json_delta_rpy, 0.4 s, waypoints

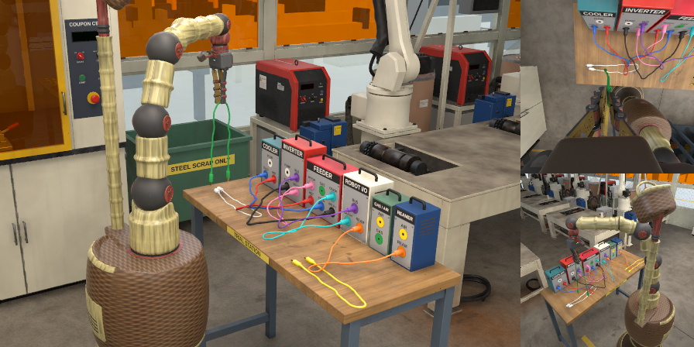R 455 334 430, 3 1 -100, 9 -100 -1, 5. Base. Camera -619 -1742 958, 49 81 -34, 86 -51 1

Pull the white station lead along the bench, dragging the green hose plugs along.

{"arm": {"position": {"x": 4.0, "y": -154.6, "z": -1.1}, "rotation": {"roll": -0.5, "pitch": -0.1, "yaw": 2.9}, "grip": 0.00}}
